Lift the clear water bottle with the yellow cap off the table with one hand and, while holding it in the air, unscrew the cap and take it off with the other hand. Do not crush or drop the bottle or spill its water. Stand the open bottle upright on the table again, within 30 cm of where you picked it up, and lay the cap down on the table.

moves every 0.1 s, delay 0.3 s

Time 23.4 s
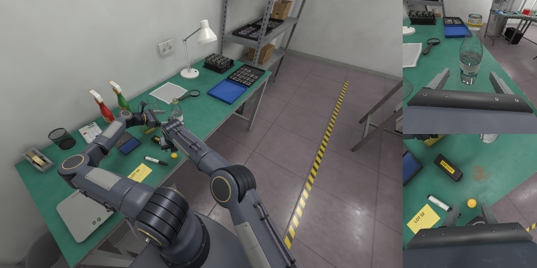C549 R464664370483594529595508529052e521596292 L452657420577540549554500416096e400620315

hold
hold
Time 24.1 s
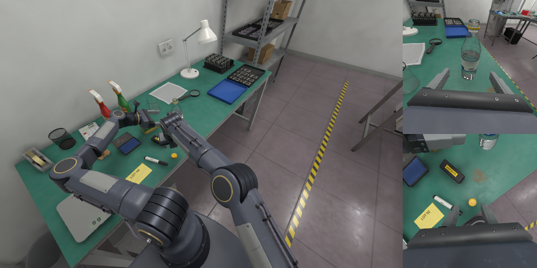C549 R464659370483594528595508529052e521593291 L448654417577540549553500415096e398618310

hold
hold
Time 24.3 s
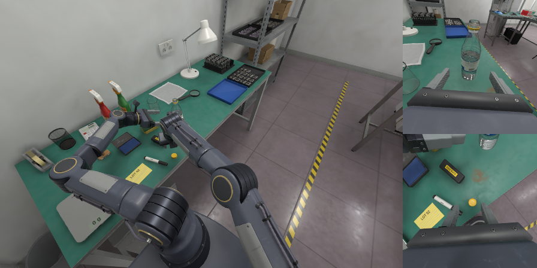C549 R464659370483594528595508529052e521593291 L448654417577540549553500415096e398618310

hold
hold
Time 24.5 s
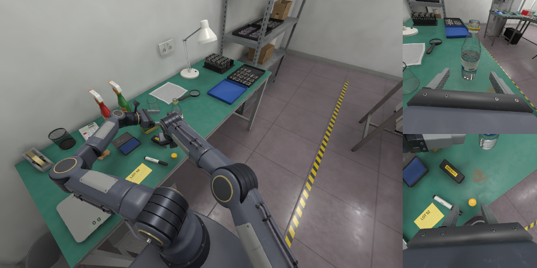C549 R464659370483594528595508529052e521593291 L448654417577540549553500415096e398618310

hold
hold
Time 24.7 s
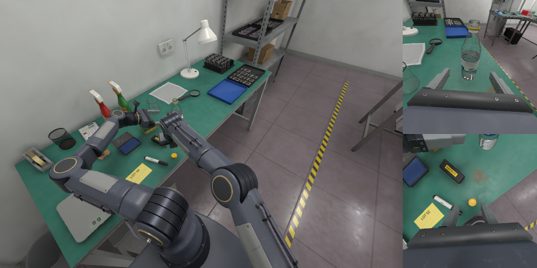C549 R464659370483594529595508529052e521593291 L448654417577540549553500415096e398618310

hold
hold
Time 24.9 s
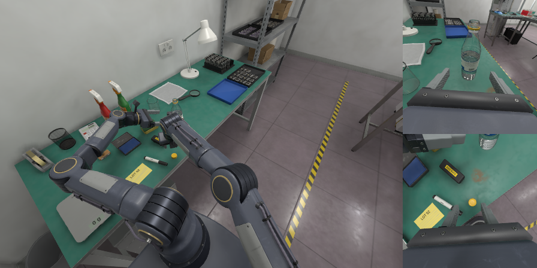C549 R464659370483594529595508529052e521593291 L448654417577540549553500415096e398618310

done
